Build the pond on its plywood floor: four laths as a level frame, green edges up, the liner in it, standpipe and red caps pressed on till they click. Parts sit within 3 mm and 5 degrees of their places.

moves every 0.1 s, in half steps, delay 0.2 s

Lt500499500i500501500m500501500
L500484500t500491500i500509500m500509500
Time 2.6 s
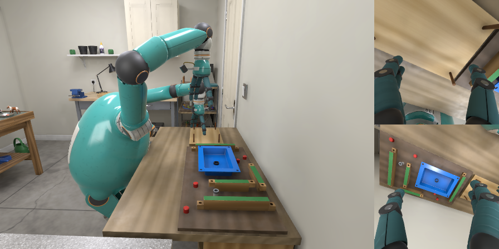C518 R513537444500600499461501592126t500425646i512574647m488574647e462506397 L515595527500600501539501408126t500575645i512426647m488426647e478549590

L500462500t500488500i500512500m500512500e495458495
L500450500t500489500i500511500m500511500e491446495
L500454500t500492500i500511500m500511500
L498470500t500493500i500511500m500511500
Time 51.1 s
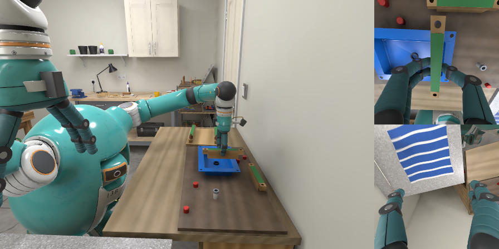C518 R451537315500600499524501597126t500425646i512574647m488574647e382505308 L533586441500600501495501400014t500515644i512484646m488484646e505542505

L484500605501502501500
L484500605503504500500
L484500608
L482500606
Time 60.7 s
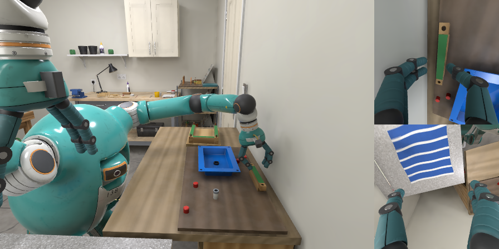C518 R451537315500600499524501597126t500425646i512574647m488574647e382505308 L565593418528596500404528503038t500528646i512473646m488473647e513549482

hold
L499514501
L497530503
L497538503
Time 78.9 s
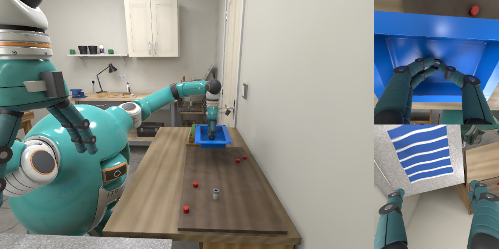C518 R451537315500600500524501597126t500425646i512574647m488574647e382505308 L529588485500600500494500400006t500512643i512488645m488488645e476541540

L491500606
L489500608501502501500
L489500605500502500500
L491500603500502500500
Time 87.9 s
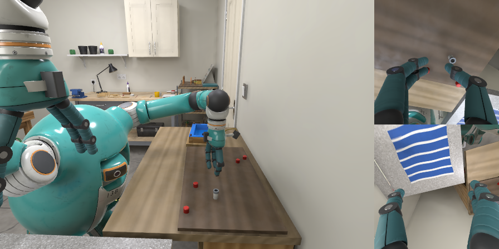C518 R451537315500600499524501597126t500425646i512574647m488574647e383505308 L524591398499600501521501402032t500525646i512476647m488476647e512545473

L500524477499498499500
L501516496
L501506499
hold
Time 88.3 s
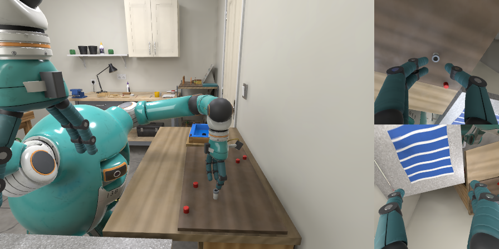C518 R451537315500600499524501597126t500425646i512574647m488574647e383505308 L524595393499600500522500402032t500525646i512476647m488476647e513547466

hold
hold
L499502501
L501514501
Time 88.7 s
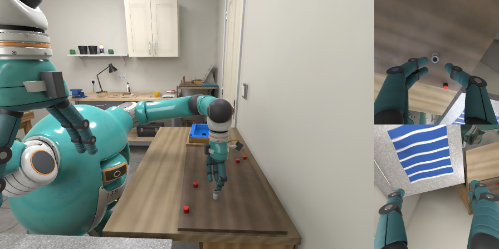C518 R451537315500600499524501597126t500425646i512574647m488574647e383505308 L524595393500600500522500402032t500525646i512476647m488476647e513547466

L504526501501500499500
L504534501
L500536500
L500532500
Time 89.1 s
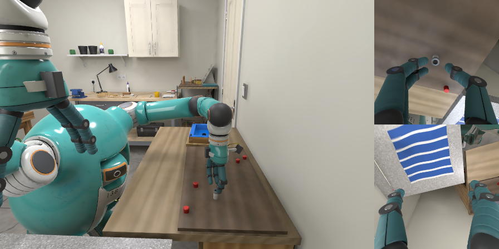C518 R451537315500600499524501597126t500425646i512574647m488574647e383506308 L525600393500600501522501402032t500525646i512476647m488476647e513549466

L500524500
L500512500
hold
hold
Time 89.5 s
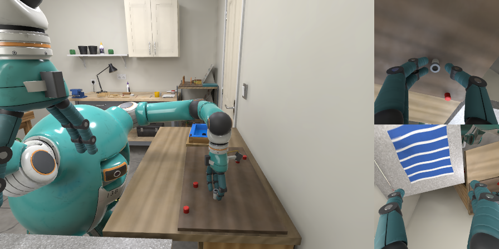C518 R451537315500600499524501597126t500425646i512574647m488574647e383506308 L525605393500600501522501402032t500525646i512476647m488476647e513552467

Lt500495500i500505500m500505500
hold
Lt500495500i500505500m500505500
Lt500495500i500505500m500505500
Lt500495500i500505500m500505500
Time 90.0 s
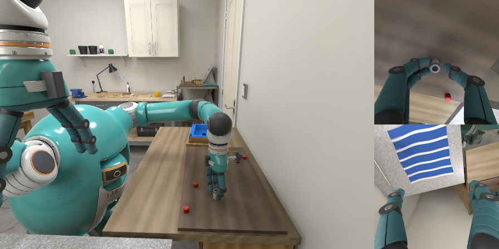C518 R451537315500600499524501597126t500425646i512574647m488574647e383505308 L525605393500600501522500402022t500520646i512481647m488481647e513552467

Lt500495500i500505500m500505500
Lt500495500i500505500m500505500
Lt500495500i500505500m500505500
Lt500499499i500501499m500501499
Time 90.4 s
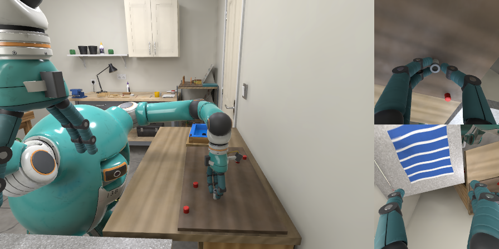C518 R451537315500600499524501597126t500425646i512574647m488574647e383505308 L525605393500600500522500402013t500515646i512485647m488485647e513552467

Lt500491496i500507497m500507497
Lt500483491i500512494m500513494
Lt500478489i500516493m500517493
Lm500516493
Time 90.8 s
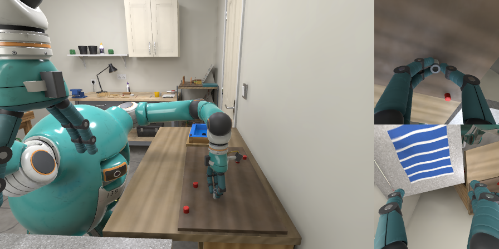C518 R451537315500600499524501597126t500425646i512574647m488574647e383505308 L525605393500600500522500402007t500512645i512488646m488487646e513552467

Li500514494m500516493
Lt500482490i500515494
hold
hold
L500476500
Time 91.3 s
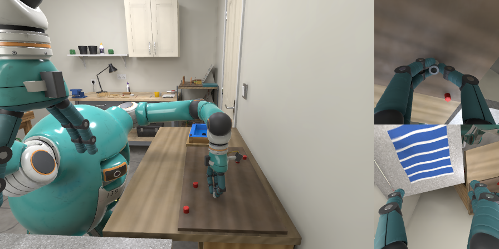C518 R451537315500600499524501597126t500425646i512574647m488574647e383505308 L525605393500600500522500402003t500510644i512490645m488489646e513552467

L499450504
L500430525
L499428552
L498442579
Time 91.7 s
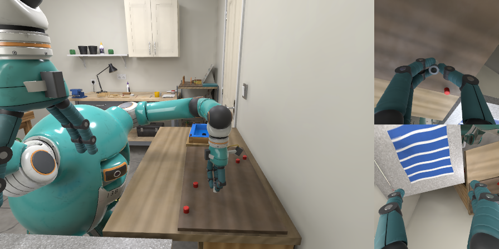C518 R451537315500600499524501597126t500425646i512574647m488574647e383505308 L525596395500600500522500402003t500510644i512490645m488489646e513547468

L496466598
L496486603501502501500
L496496606e481494596
L496500606504500501500e474494598
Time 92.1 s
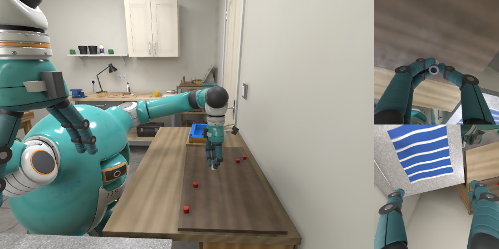C518 R451537315500600499524501597126t500425646i512574647m488574647e383506308 L524587415500600500522500402003t500510644i512490645m488489646e511544487

L496500606e468496595
L496502606
L496500606
L496500606
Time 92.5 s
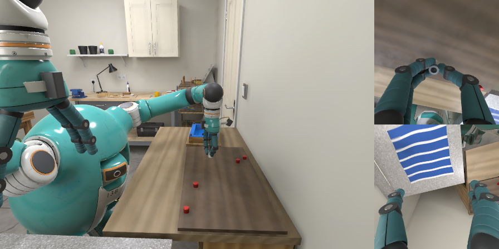C518 R451537315500600500524501597126t500425646i512574647m488574647e383506308 L523587438500600502521502402003t500510644i512490645m488489646e505543508

L496500606
L496500606501500501500
L496500606504500501500
L496500606
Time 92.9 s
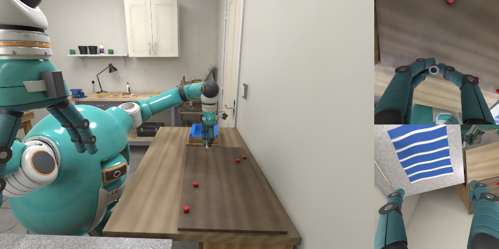C518 R451537315500600500524501597126t500425646i512574647m488574647e383506308 L523587461500600502522502402003t500510644i512490645m488489646e492543526

L496500606
L496500606
L496500603
L496500606503500500500
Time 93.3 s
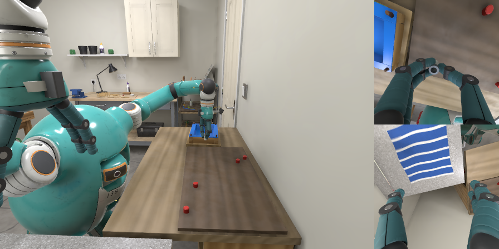C518 R451537315500600500524501597126t500425646i512574647m488574647e383506308 L522587487499600503521503402003t500510644i512490645m488489646e476540539

L496500606
L496500606
L496502606
L498504605503500500500
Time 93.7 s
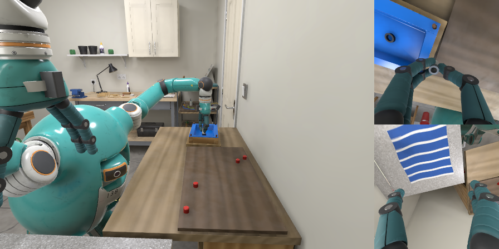C518 R451537315500600500524501597126t500425646i512574647m488574647e383506308 L521587507499600504521504402003t500510644i512490645m488489646e460536546

L498508605
L498522593e466496509
L498534579
L499538547
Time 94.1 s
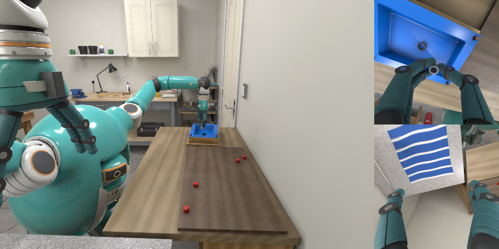C518 R451536315500600499524501597126t500425646i512574647m488574647e382505308 L521591531499600504521505402003t500510643i512490645m488489646e450534548

L497538517501500501500
L500520500
hold
L500500500
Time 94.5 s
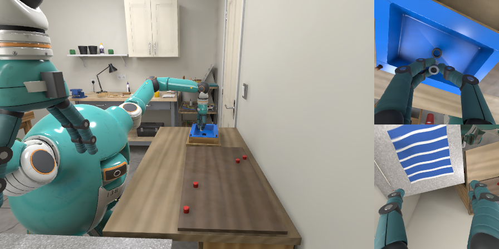C518 R451537315500600499524501597126t500425646i512574647m488574647e382505308 L520597535498600505521505402003t500510643i512490645m488489646e448534549

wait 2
L503502500
L506504500501500499500
L507506501
L507506501503500500500
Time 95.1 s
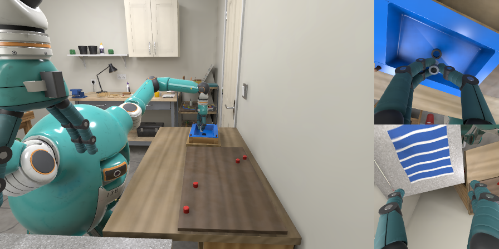C518 R451537315500600499524501597126t500425646i512574647m488574647e382505308 L521597535499600506521506402003t500510643i512490645m488489646e449534549

L508508500
L508508500501498499500
L508506503501498499500
L508506503501500499500
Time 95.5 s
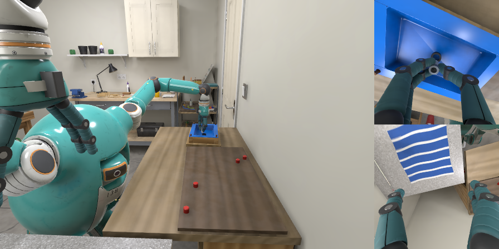C518 R451537315500600499524501597126t500425646i512574647m488574647e382505308 L523599535499600507522507403003t500510643i512490645m488489646e451534548

L507508501501500499500
L506508500501500499500
L503508500
L501510499
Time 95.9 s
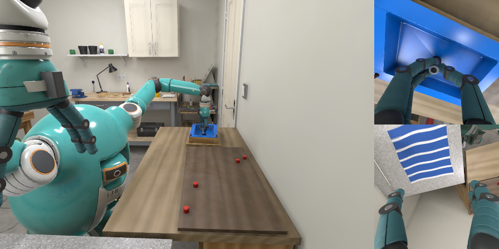C518 R451537315500600499524501597126t500425646i512574647m488574647e382505308 L524600536500600508522508403003t500510643i512490645m488489646e452535548

L500512500
L500512500
L500510500
L500510500
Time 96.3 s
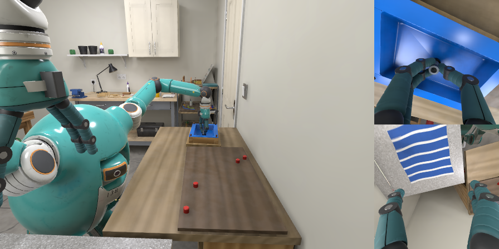C518 R451537315500600499524501597126t500425646i512574647m488574647e382505308 L524603536500600508522508403003t500510643i512490645m488489645e452535548

L500514500
L500518500
L500522500
L500526500
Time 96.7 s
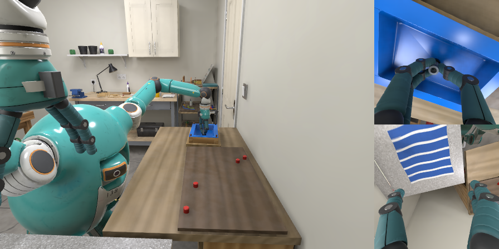C518 R451537315500600499524501597126t500425646i512574647m488574647e382505308 L524603536501600508522508403003t500509643i512490645m488489645e452535548

L501502501500500500500
hold
hold
hold
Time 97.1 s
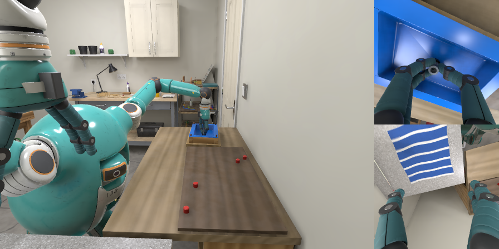C518 R452537315499600499524501597126t500425646i512574647m488574647e383505307 L525603536500600509522508403003t500509643i512490645m488489645e452535548

hold
hold
L500500500
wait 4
Lt500486493i500511495m500513495
Lt500497498i500502498m500504498
Lt500509502i500492501m500494501
Lt500512502i500490501m500491501
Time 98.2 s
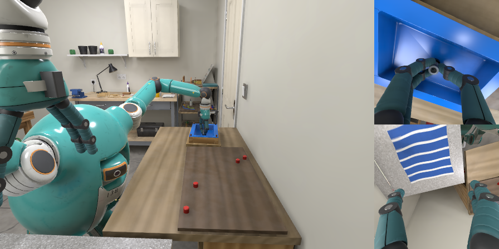C518 R451537315500600499524501597126t500425646i512574647m488574647e382505308 L525603536501600508522508403004t500510643i512490645m488488645e452535548

Lt500512503i500489502m500490502
Lt500507501m500491501
Lt500502500i500498500m500497500
hold
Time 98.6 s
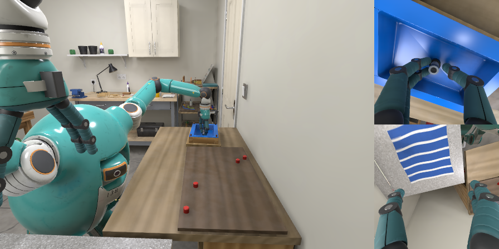C518 R451537315500600499524501597126t500425646i512574647m488574647e382505308 L525603536501600508522508403026t500522646i512479647m488479647e452535548

L500486500t500503500i500498500m500498500
L499462499500500503500i500497500
L494446475
L491444441
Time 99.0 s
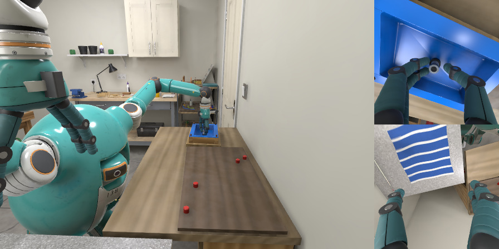C518 R451537315500600499524501597126t500425646i512574647m488574647e382505308 L524599536500600508522508403030t500524645i512478647m488477646e452535548

L487458414500500500500
L485476398497500500500
L484490394
L485496393
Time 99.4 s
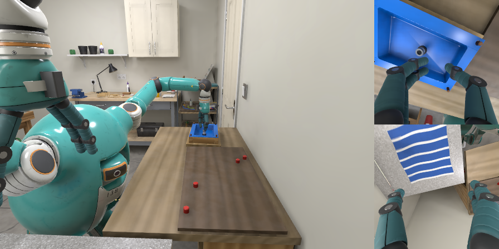C518 R451537315500600499524501597126t500425646i512574647m488574647e382505308 L521590516500600507522507403032t500525646i512476647m488476646e455535547

L484500394
L484500394497500500500
L485500393
L485500393e571514469
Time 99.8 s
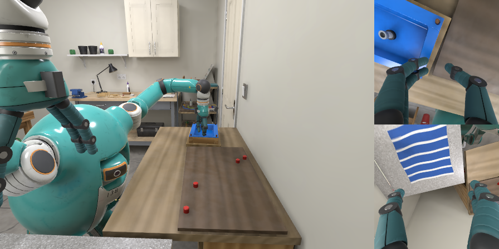C518 R451537315500600499524501597126t500425646i512574647m488574647e382505308 L518590496500600507522507403032t500525646i512476647m488476646e465538544

L485500393496500501500e572512461
L484500394e575514453
L484502394e578510442
L484500394
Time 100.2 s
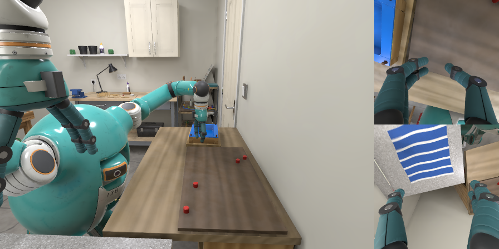C518 R451537315500600499524501597126t500425646i512574647m488574647e382505308 L515590473500600505522505403032t500525646i512476647m488476646e481541536

L484498394497500500500
L484500394
L485500393497500500500
L485502393
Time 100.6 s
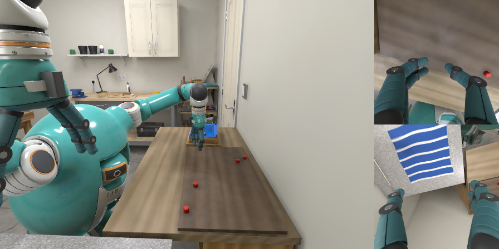C518 R451537315500600499524501597126t500425646i512574647m488574647e382505308 L511590447500600505522504403032t500525646i512476647m488476646e497543519

L485500393497500500500
L484500394e539498404
L484500394497500500500e531494401
L484500394e524494399
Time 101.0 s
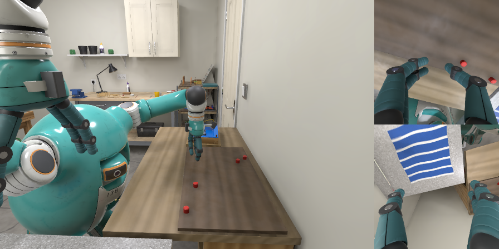C518 R451537315500600499524501597126t500425646i512574647m488574647e382505308 L507590424500600504522503403032t500525646i512476647m488476646e508543498

L485500393497500500500e516496398
L484500394497500500500
L483500393
L484504394497500500500
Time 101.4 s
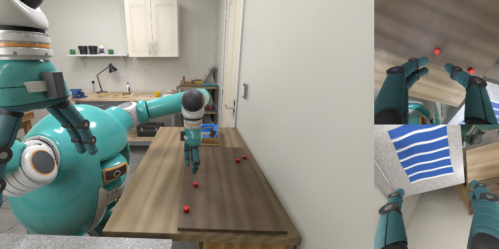C518 R451537315500600499524501597126t500425646i512574647m488574647e382505308 L504590403500600503522502403032t500525646i512476647m488476646e512542475

L487512400
L487522408496502499500
L490532434
L496534467497500500500
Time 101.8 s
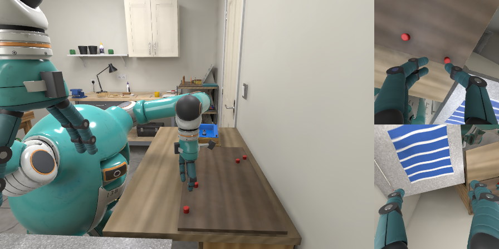C518 R451537315500600499524501597126t500425646i512574647m488574647e382505308 L501592381500600501522501402032t500525646i512476647m488476646e510543454

L499526493
hold
L501504501
hold
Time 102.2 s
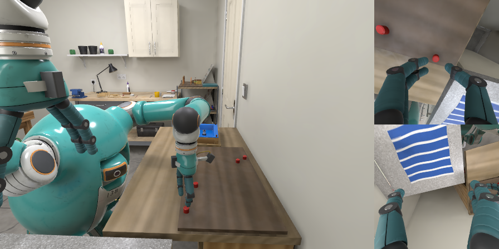C518 R451537315500600499524501597126t500425646i512574647m488574647e382505308 L500597377500600500522500402032t500525646i512476647m488476646e509546451

L500500500
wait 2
L500502500
L500514500
L499528499
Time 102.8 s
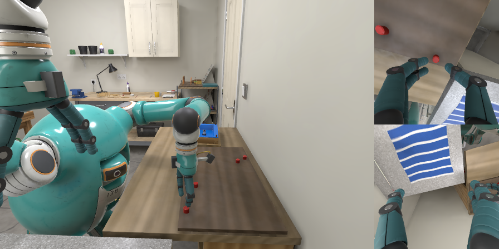C518 R451537315500600499524501597126t500425646i512574647m488574647e382505308 L500598377500600500522500402032t500525646i512476647m488476646e509546451

L499536499
L500536500
L500532500
L500526500
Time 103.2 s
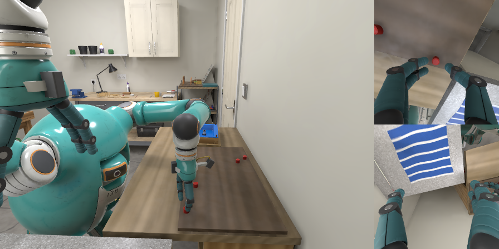C518 R451537315500600499524501597126t500425646i512574647m488574647e382505308 L500604377500600500522500402032t500525646i512476647m488476646e510550451

hold
L500504500
Lt500496500i500504500m500504500
Lt500488500i500512500m500512500
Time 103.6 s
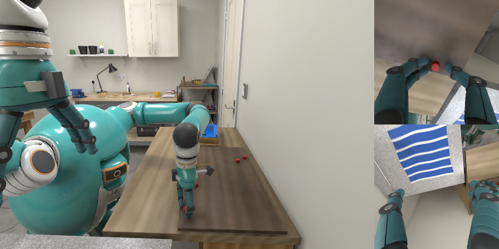C518 R451537315500600499524501597126t500425646i512574647m488574647e382505308 L500608377500600500522500402032t500525646i512476646m488476646e510552451

Lt500488500
Lt500496499i500503499m500503499
Lt500487494i500510496m500510496
Lt500479490i500516493m500516493
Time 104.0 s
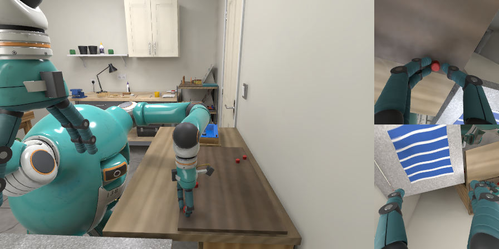C518 R451537315500600499524501597126t500425646i512574647m488574647e382505308 L500608377500600500522500402012t500515646i512485647m488485647e510552451

Lt500478489i500518493m500518493
Lt500481491
hold
Lm500515494
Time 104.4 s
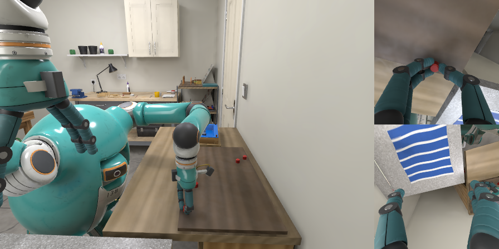C518 R451537315500600499524501597126t500425646i512574647m488574647e382505308 L500608377500600500522500402005t500511643i512487645m488488645e510552451

hold
L500496500
L500476500
L501452504
